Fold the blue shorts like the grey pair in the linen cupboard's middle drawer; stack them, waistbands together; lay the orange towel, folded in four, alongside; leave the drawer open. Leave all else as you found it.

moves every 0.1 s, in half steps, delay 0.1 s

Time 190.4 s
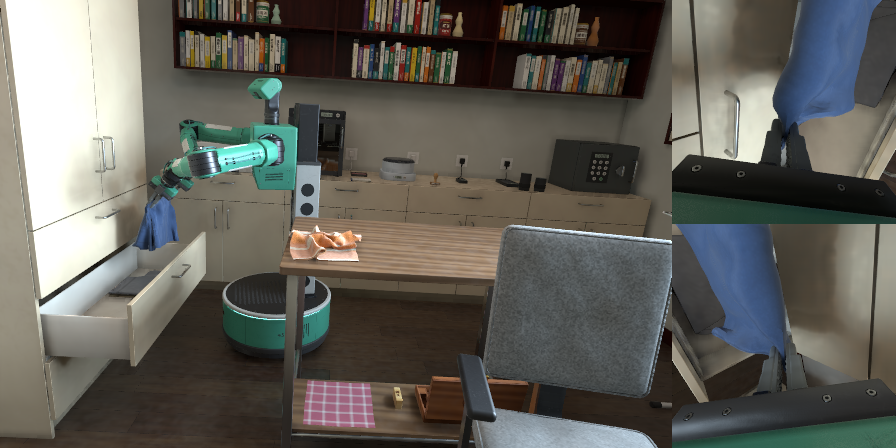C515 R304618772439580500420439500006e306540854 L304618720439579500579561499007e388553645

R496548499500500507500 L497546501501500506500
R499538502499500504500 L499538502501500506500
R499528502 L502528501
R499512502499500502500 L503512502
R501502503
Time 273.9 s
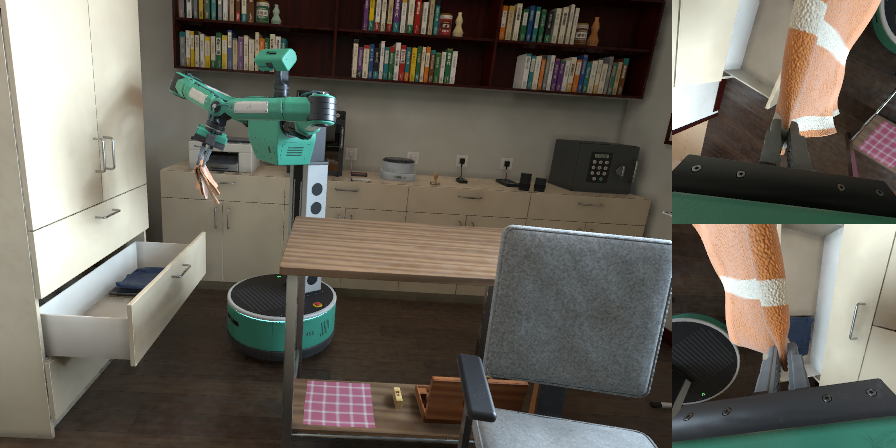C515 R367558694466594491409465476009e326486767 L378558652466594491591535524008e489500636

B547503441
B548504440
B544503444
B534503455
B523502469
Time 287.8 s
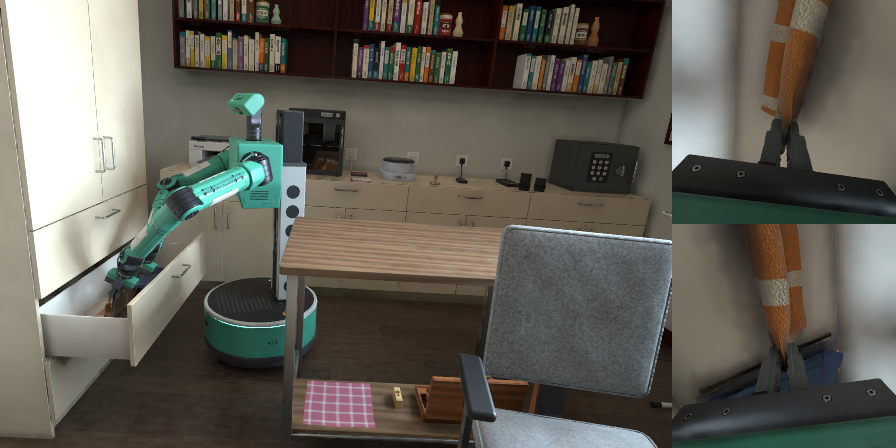C515 R291701700459591500409459501009e304608782 L291701655459591500591541499008e375586627

R500498500
L502498501500500500500
hold
R501498503
hold
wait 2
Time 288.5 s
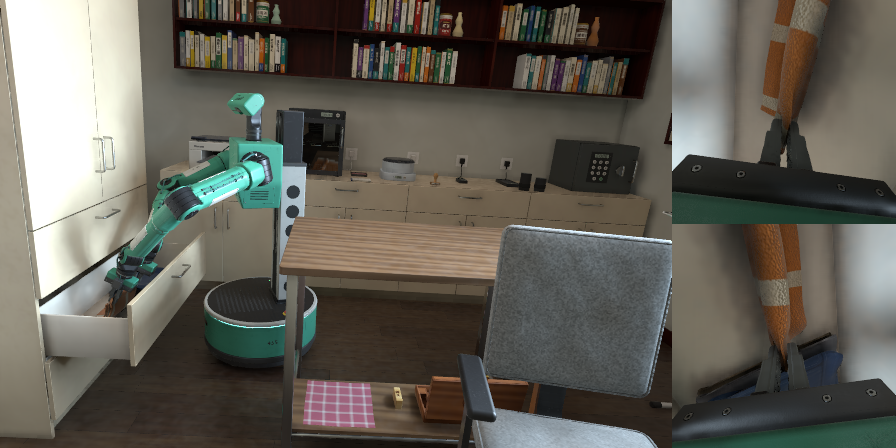C515 R291701700459591500409459501009e304608782 L291701655459591500591541499008e374586627

R509506501500500493500 L512504501499500494500
R521514502500500486500 L521514502499500487500e497510505
R529522503499500480500 L528522502499500480500e498518506
R535530502498500477500 L535530502500500476500e491516510
R538534501500500476500 L538534501500500476500e483512515
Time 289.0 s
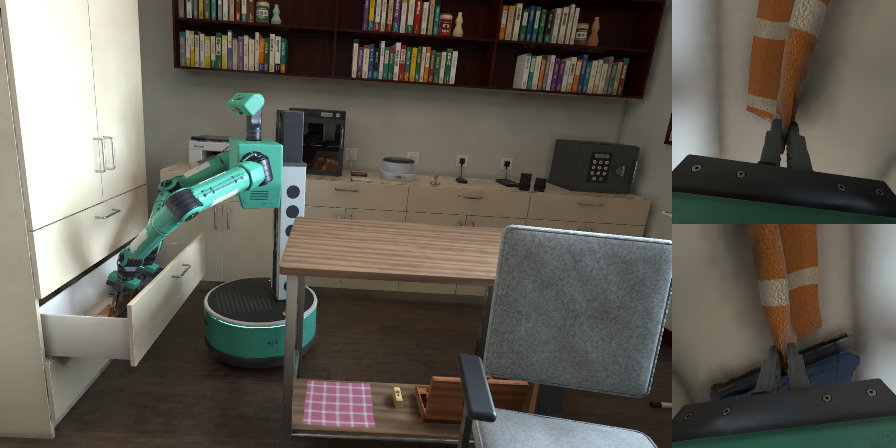C515 R296705700469595500405469501009e305610783 L295705655469595500595531499008e374588628

R538534501500500476500 L537534503500500476500e482514517
R535536502501500477500 L535534502500498478500e482518517
R532536502500500478500 L533536501500500478500
R531532501500500478500 L529532500500500478500
R526526501499500480500 L525526502499500480500
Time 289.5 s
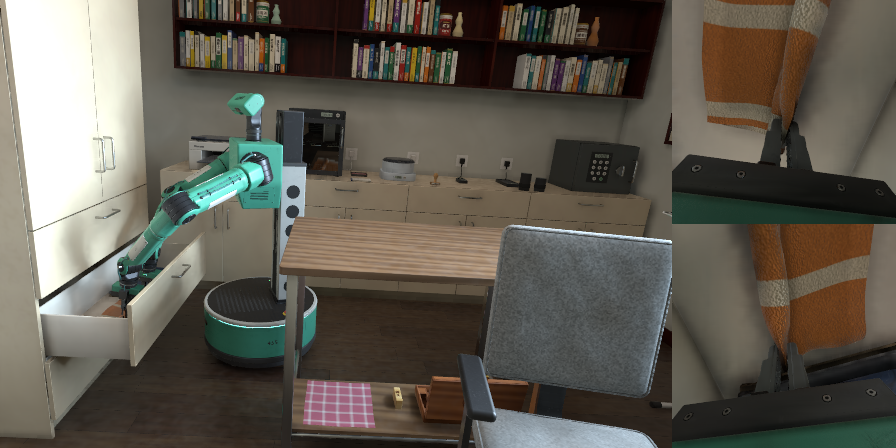C515 R305715700489599500401489501009e309617783 L305715655490599500599510499008e370592631

R519518501498500484500 L518516502498500484500
R512510503499500487500 L514510500499500487500
R508504503 L509506501
hold
hold
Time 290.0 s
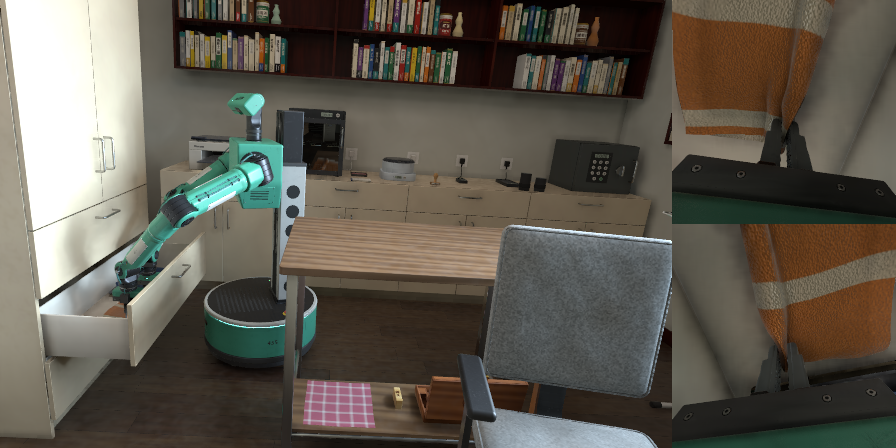C515 R308719699500600500400500501009e312621783 L308719656500600500600500500008e368595634

hold
L503500499
R503498502501500498505 L506498499500500500507
R505496503501500496500 L507496500501500496500
R508494503500500493510 L507496500499500490514
R508494503501500488500 L506494502499500487500
R512494501500500486500 L511494502499500487500
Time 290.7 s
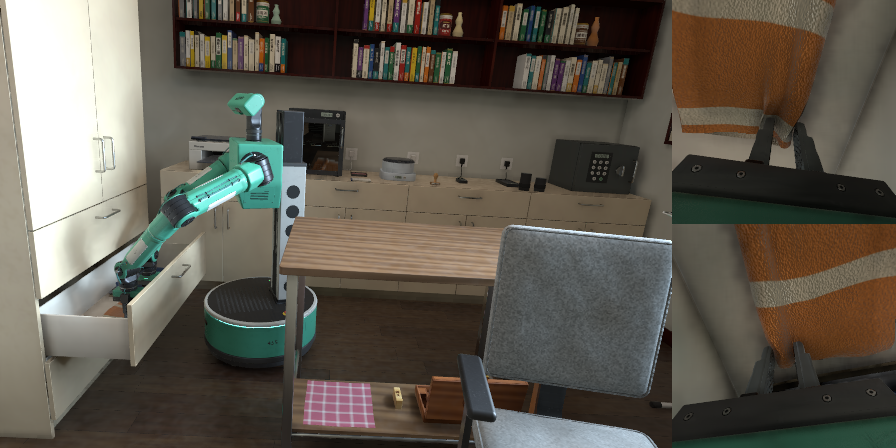C515 R309718699503600500400503501024e312621783 L309718655503600500600497500025e368595634

R517494500498500484500 L516494501498500484500
R522492500500500483500 L521494502500500483500
R524492504500500478500 L524492504500500478500
R525492502498500477500 L525492502500500478500e482504517
R525494502498500477500 L526492501500500478500
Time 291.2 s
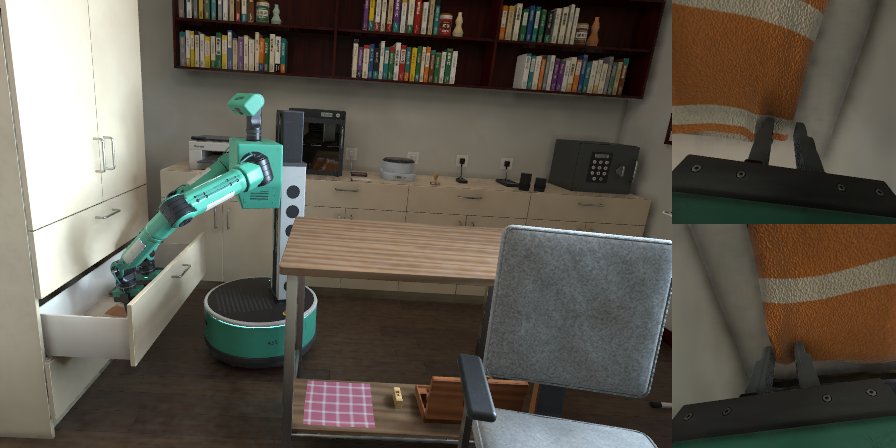C515 R314717699519598500402519501024e313623784 L314717655519598500598481500025e366596636

R526494501500500478500 L526492501498500477500
R526494501500500478500 L523494501498500477500
R519488501501500481504 L519490501501500481504
R512476501499500490500 L512476501499500490500
R504462501500500500506e480484508 L504462501498500499506
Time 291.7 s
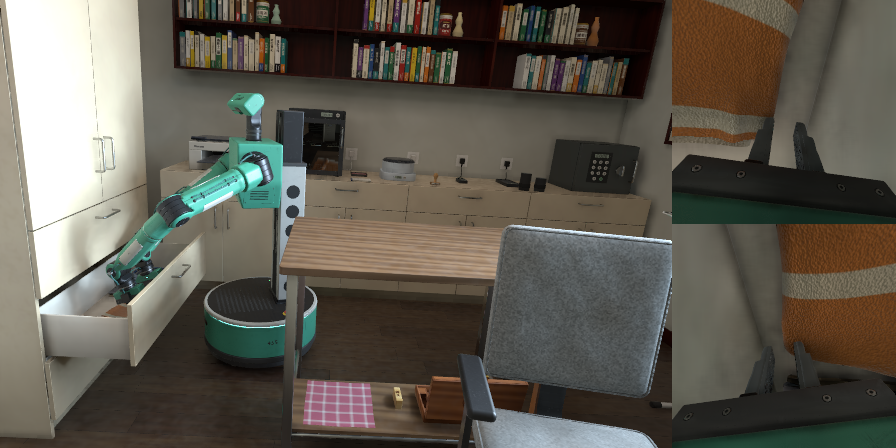C515 R320716699538593500407538501028e316625783 L320716655538593500593462500028e362597640

R486442503501500510500e464468514 L487440501499500509500
R469426503499500519506e453456519 L471426500500500517506
R458418501499500523500 L458418501500500524500
R454418500499500526504 L456418501501500527504e519442472
R457428503500500524500 L458426501500500524500
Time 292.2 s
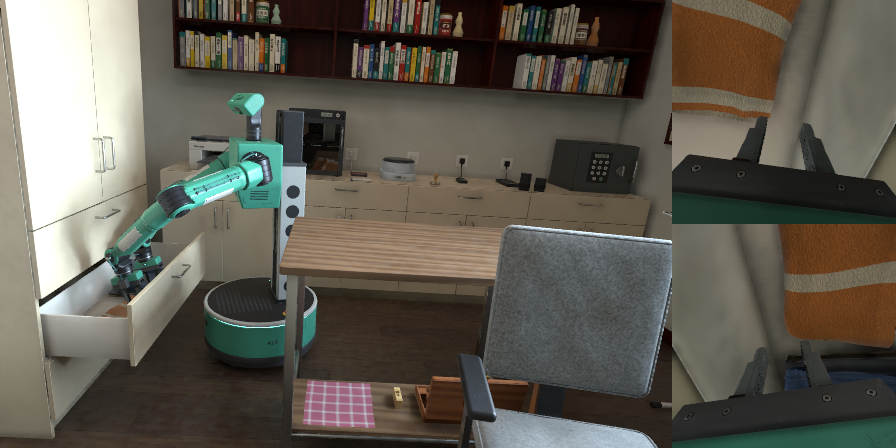C515 R315700699528596499404528501040e305616788 L315700655528596500596472500040e366585633

R466440501502500523500 L466440501500500522500
R480466501500500514500 L481464504500500514500
R494488501
hold
hold
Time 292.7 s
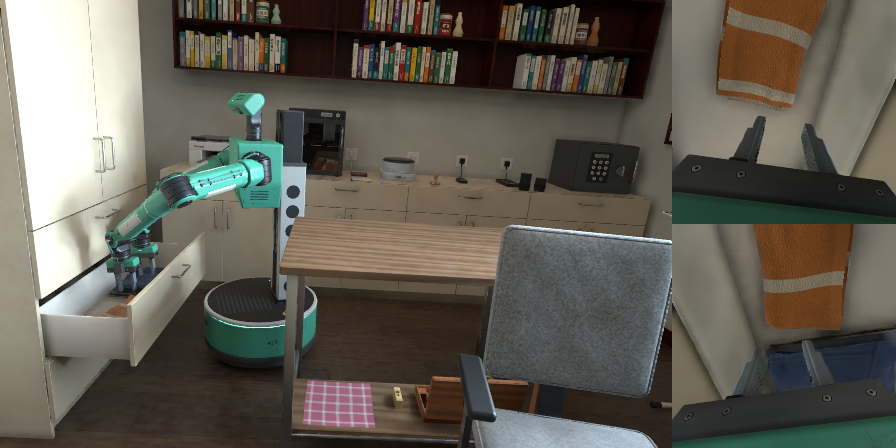C515 R307688700512599500401512501044e300607790 L307687656512599500599488500044e370576628

hold
hold
R502494501 L500496500
R502488501e501490496 L500488500e495492504
R499478502e501478496 L502478501e495480504
R499468502e503470495 L501466503e496472502
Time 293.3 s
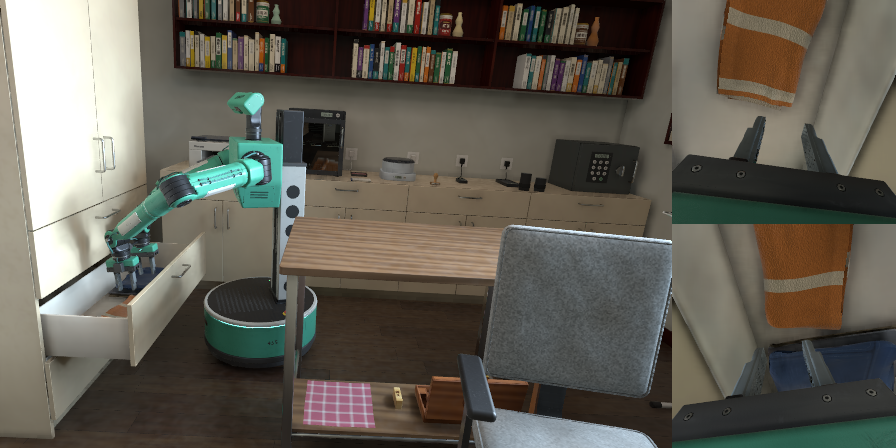C515 R307686699512599500401512501044e299606790 L307686655512599500599488500044e370575628

R501460503e503462495 L501458503e496466502
R502450501e502456497 L502450501e498458503
R502442501e499452497 L502444501e500454500
R501444503e499452497 L502442501e500454500
R501448503e499454497 L502446501e499456502
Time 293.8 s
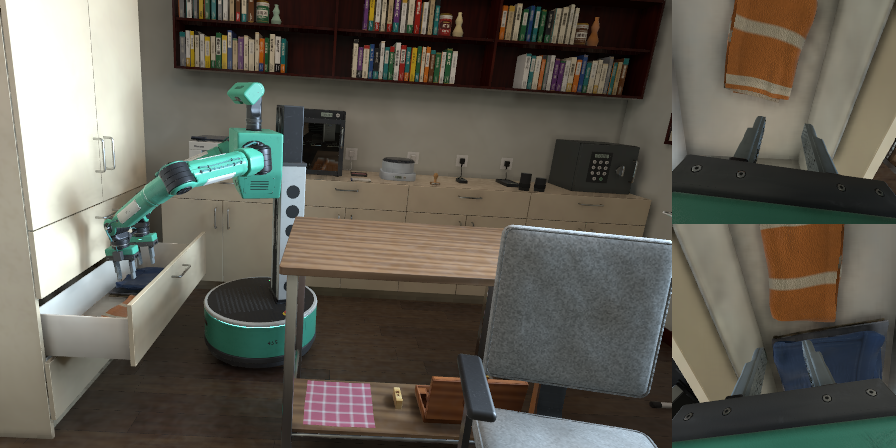C515 R307673699512599500401512501044e299595790 L307673655512599500599488500044e370564628

R502452501e502458497 L502452501e496458502
R502454501e503460495 L502456501e495460504
R502456501e503458495 L501456503e495460504
R502454501500500500500e503456495 L501454503e496460502
R502454501e502458497 L502454501e496460502
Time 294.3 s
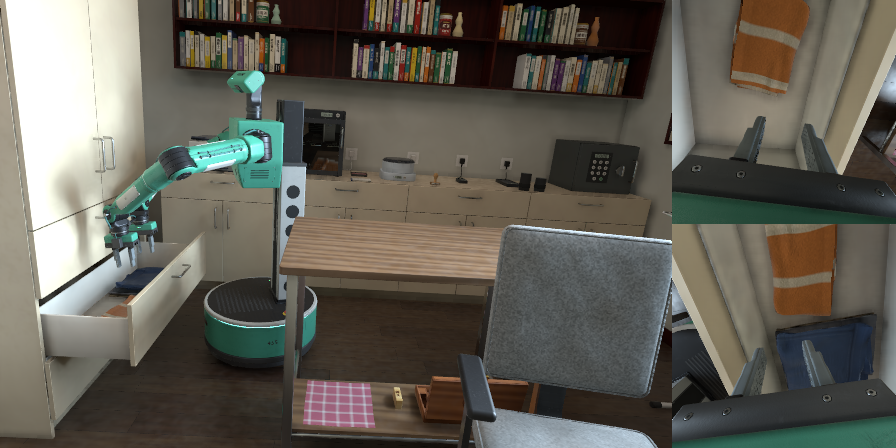C515 R307661699512599500401512501044e299583790 L307661655512599500599488500044e370551628

R501458503e502460497 L502458501e496462502
R501456503e502460497 L502454501e496462502
R501454503e502458497 L499452502e496460502
R502452501e502456497 L501452503e496460502
R502456501e502458497 L502456501e496462502
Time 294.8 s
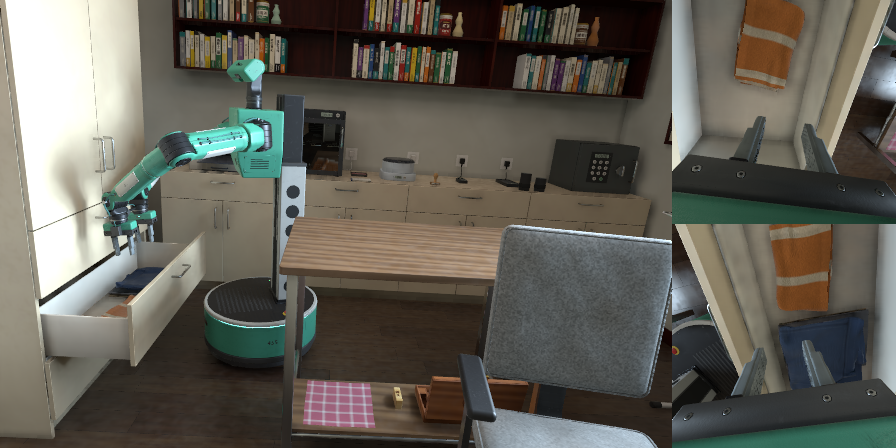C515 R307649699512599500401512501044e299571790 L307649655512599500599488500044e370540628

R502458501e502460497 L502456501e496462502
R501458503e502462497 L502458501e496464502
R501456503e502460497 L501456503e496464502
R501456503e502460497 L501456503e496462502
R502462501e503462495 L502460501e495464504
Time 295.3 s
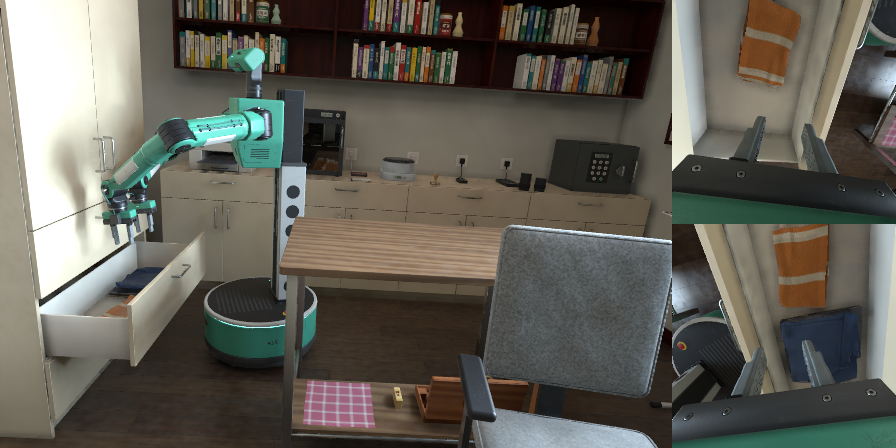C515 R307638699512599500401512501044e299559790 L307638655512599500599488500044e370528628

R502472501e506468494 L502470501e494470506
R502482501e506480494 L502482501e494482506
R501490503 L501492503
hold
hold
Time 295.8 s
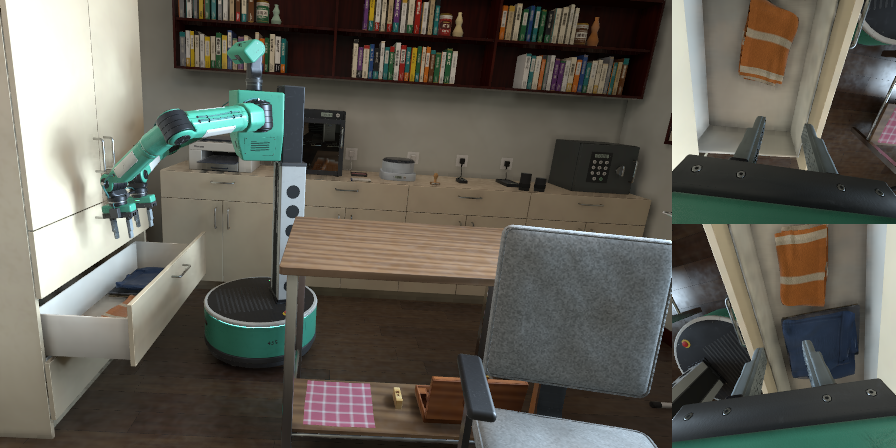C515 R307633699512599500401512501044e300552790 L307633655512599500599488500044e370521629

R501496503
hold
R505496503499500502507 L506496502499500502506
R516492508500500507500 L518490502500500507500
R532484514501500513511 L532484502499500512512
R549476521500500517500 L548478504500500517500
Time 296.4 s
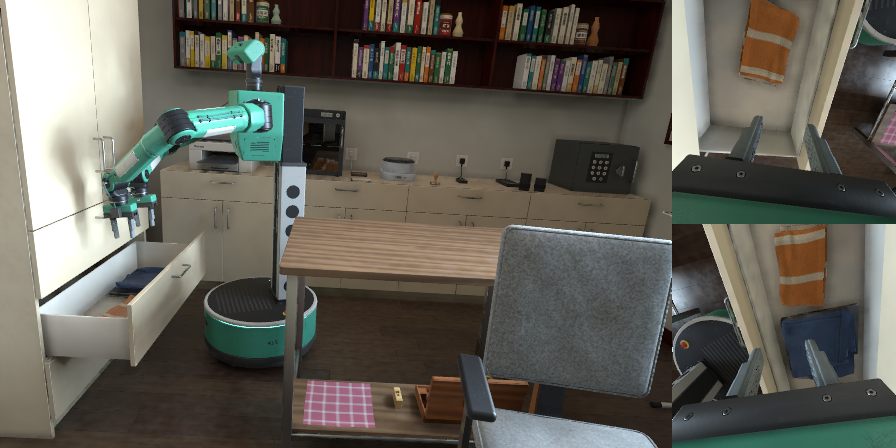C515 R309632700510599500401510501051e299552790 L308632655510599500599490500050e372520627

R558472525500500522512 L559472506500500522512
R561472527500500524500 L563470506500500524500
R561470527500500524512e496478488 L563470506500500524512
R561472527500500524500 L563472506500500524500e602506467
R560472526500500524509 L560474507500500524509e611518471
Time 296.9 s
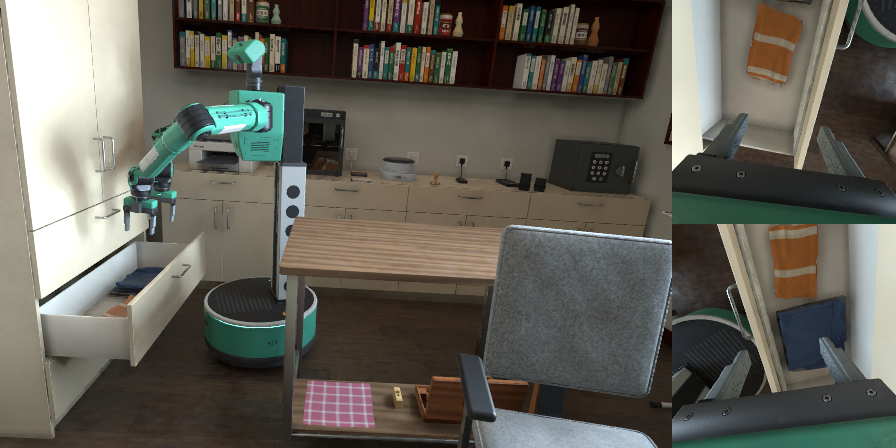C515 R324626706490599500401490501086e297547791 L323625656490599500599510500086e393515617

R556474524500500522500 L557474505500500522500e603518480
R550476519499500519505 L550474505499500519505e580504489
R538482519500500514500 L538480504500500514500
R527484513501500510500 L525486505501500510500
L513494502
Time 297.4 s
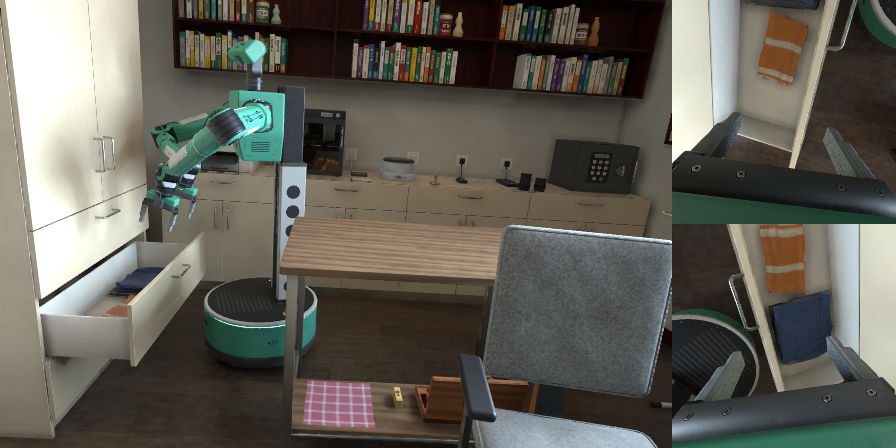C515 R337619712471596500404471501100e299545784 L337619657471596500596529500100e418518612

hold
R502500501
L501498503
hold
hold
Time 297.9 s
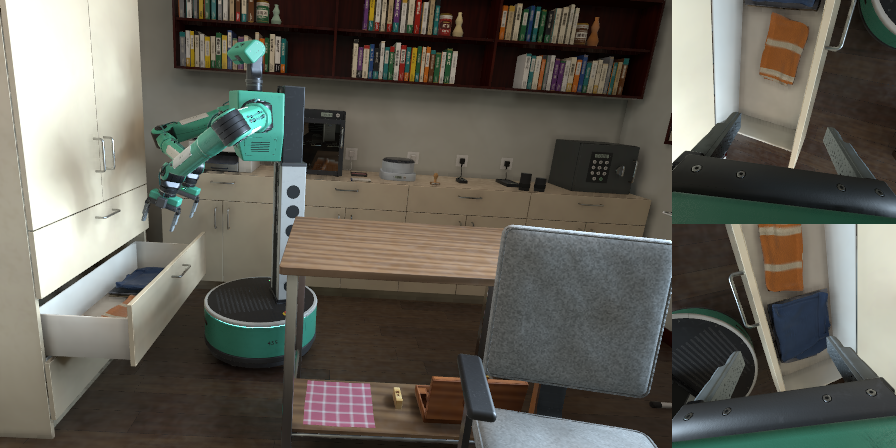C515 R339619712469595500405469501100e299544783 L339619657469595500595531500100e420518612

hold
hold
hold
hold
hold
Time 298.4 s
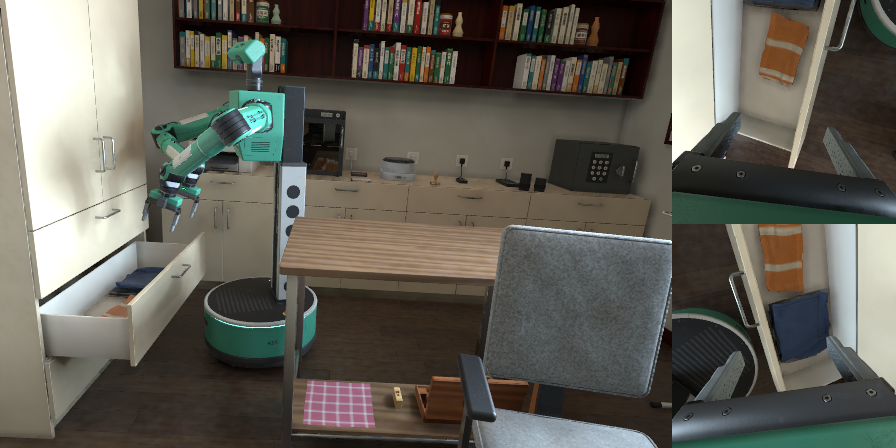C515 R339619712469595500405469501100e299544783 L339619657469595500595531500100e420518612

hold
hold
hold
hold
hold
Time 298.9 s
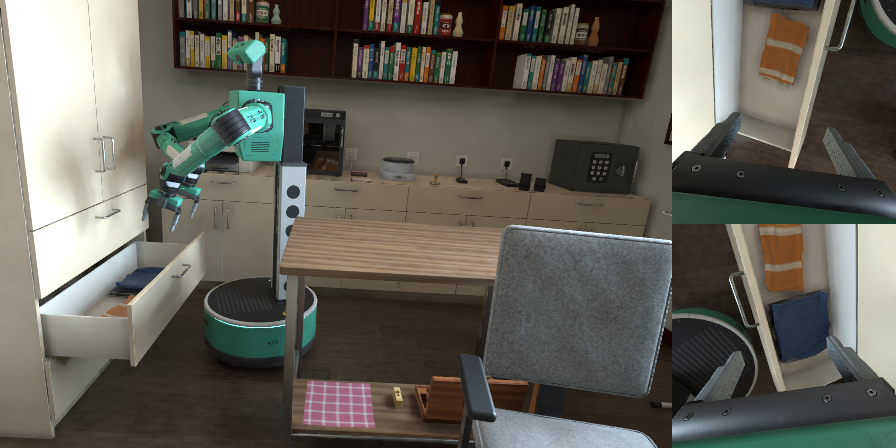C515 R339619712469595500405469501100e299544783 L339619657469595500595531500100e420518612

done
